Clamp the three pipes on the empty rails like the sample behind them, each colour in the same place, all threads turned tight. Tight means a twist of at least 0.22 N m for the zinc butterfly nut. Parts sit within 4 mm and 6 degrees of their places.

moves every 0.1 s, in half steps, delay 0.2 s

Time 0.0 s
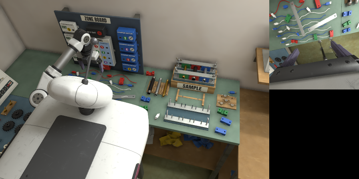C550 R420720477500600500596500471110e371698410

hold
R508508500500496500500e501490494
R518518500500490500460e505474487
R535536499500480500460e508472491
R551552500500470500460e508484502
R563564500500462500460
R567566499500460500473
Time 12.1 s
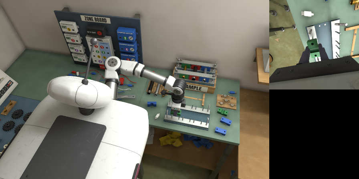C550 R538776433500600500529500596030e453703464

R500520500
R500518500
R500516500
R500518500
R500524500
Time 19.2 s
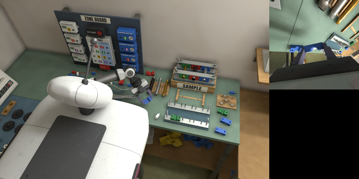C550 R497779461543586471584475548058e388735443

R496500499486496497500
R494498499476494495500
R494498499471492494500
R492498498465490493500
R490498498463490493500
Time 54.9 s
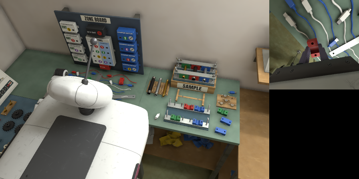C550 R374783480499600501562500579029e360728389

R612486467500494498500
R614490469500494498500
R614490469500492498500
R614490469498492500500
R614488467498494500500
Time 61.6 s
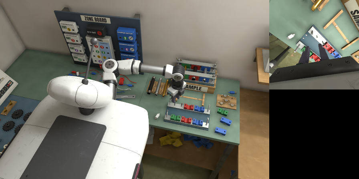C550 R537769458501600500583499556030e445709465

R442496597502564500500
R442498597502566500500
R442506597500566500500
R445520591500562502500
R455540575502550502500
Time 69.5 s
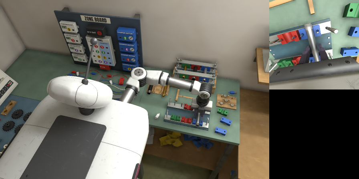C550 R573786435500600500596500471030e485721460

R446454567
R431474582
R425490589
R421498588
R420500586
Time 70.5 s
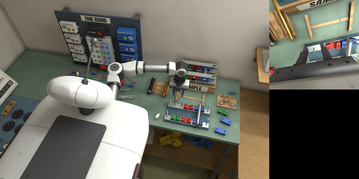C550 R541776471501600500596500471043e447717467

R406502571
R405502569
R406504563
R413506556
R430510545
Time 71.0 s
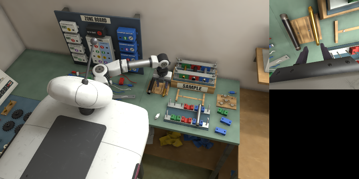C550 R517776490500600500596500471043e427718464

R451512531
R473510515
R489504506
hold
hold
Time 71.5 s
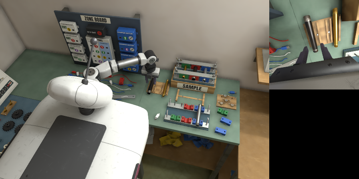C550 R504779498500600501596500471043e420719462

hold
R504504513
R507510526
R508526530500502500500
R507538526
R503538515
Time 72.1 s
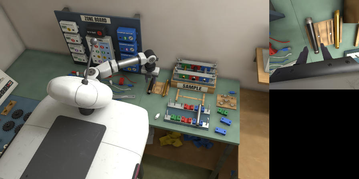C550 R504780502500600501596500471043e422720463

R501534506
R500530500e502526502
R500530500e502524502
R500528500
R500522500
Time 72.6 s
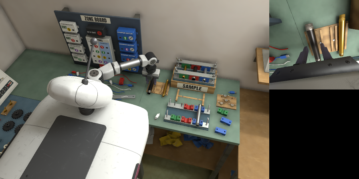C550 R505789504500600501595500470043e423726464

R500514498
R500504500
hold
R500500500500500500460
R500500500500500500460
R500500500500500500460
hold
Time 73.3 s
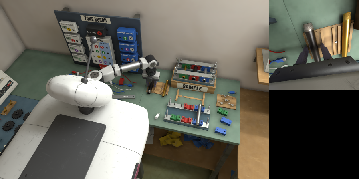C550 R505793504500600501595500470043e423727464

R500500500500500500462
hold
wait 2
R500490500
R500472500
R503444496
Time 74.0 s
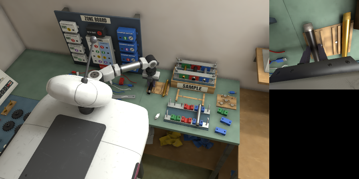C550 R505793504500600501595500470026e423727464

R506418491
R518404479
R530406463
R545422446
R558444432
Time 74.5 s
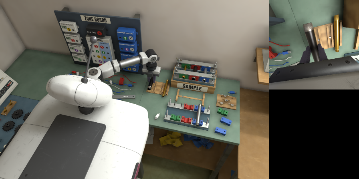C550 R508776502500600501595500470026e424717464

R566468421
R570486416
R570496416
R570498414
R572498414
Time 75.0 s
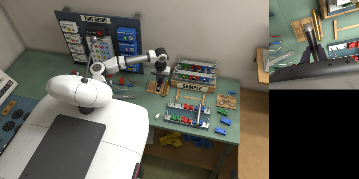C550 R523766483500600501595500470026e435712465

R572500414
R570500416500498500500
R570500416
R570502416
R570510414
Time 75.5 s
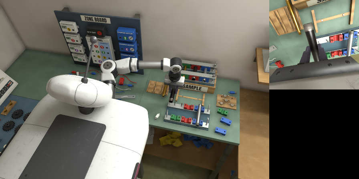C550 R541766461500600501596500471026e451710466

R564524423
R553538437
R535542458
R516538479
R505524493
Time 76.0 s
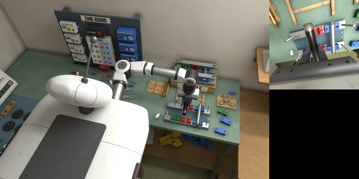C550 R556772441500600501596500471026e469712464

R500512498
hold
R500498500
hold
hold
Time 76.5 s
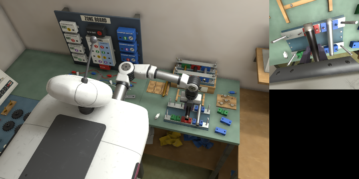C550 R558777440500600501596500471026e470714464

R500506500
R500518500500500498500
R500530500
R500536502
R500534500
R500528498
R500520500
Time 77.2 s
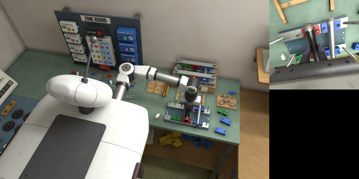C550 R558783440501600501596499471026e470718465

R500514500
R500506500
hold
hold
R500506500500500500510
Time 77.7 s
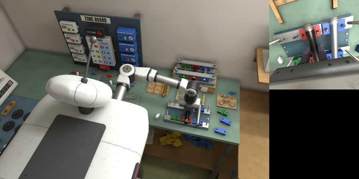C550 R558787440501600501596499471026e470719465

R500506500500500500509
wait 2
R500490500
R500472500
R509448494500492500500
R523428484500478500500
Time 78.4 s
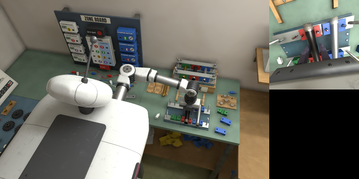C550 R558786440501600501596499471035e470718465

R547426468500456500511
R569442452500436500500
R585464441498422500500
R592478439498416500500
R592486437500412500500
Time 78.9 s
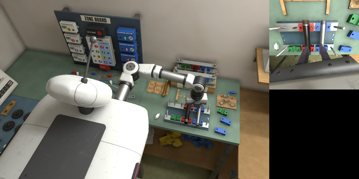C550 R568771432501600501600499506035e484710459

R592490437500412500500
R592506439500414500500
R587528442500418500500
R571550449500432498500
R550568465500452498500
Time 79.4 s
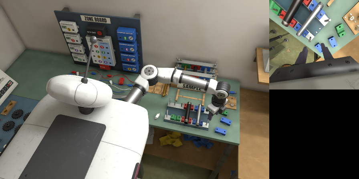C550 R592769416500600500568500573046e508709444

R528568483500472498500
R511554494
R504532499
R500514500500500500500
hold
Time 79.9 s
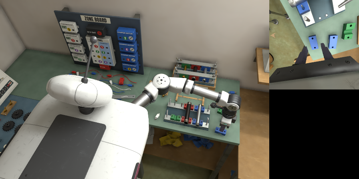C550 R601783409500600500543500590046e515716439

hold
R498510498
R498520498
R498532498
R500532500
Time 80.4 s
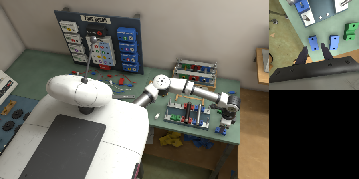C550 R601786409500600500543500590046e515717439

R498530500
R500522500
R500512500
R500504500
hold
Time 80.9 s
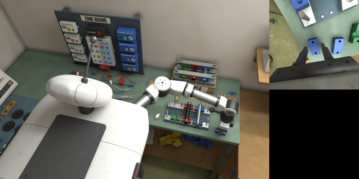C550 R601793409500600500543500590046e515720439

R500500500500500500460
R500500500500500500460
R500500500500500500460
hold
R500500500500500500460
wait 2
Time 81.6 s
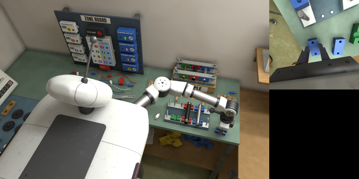C550 R601793409500600500543500590030e515720439

hold
R498492500
R496476499
R483456493500498500500
R463442482500496500500
R441434476500494500500
R424434481500492500500
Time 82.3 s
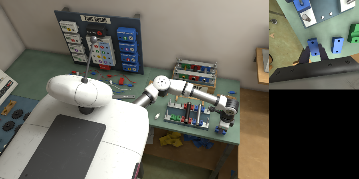C550 R598787408500600500542500591030e513716441

R417438496500490500500
R416442514500490502500
R423452540500490502500
R434466565498490502500
R450488576498490502500
